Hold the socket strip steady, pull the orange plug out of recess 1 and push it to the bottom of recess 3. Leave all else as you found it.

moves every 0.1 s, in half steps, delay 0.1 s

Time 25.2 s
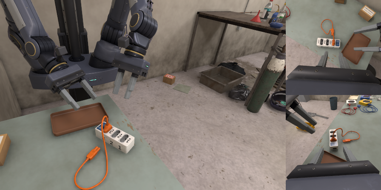C533 R458586364567560457447500415064e385486418 L485579367474587458415500553036e488486457

hold
hold
hold
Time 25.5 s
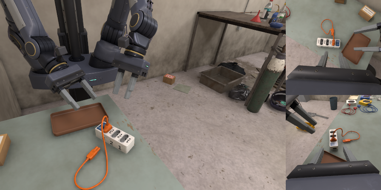C533 R458586364567560457447500415064e385486418 L485579367474587458415500553036e488486457

done
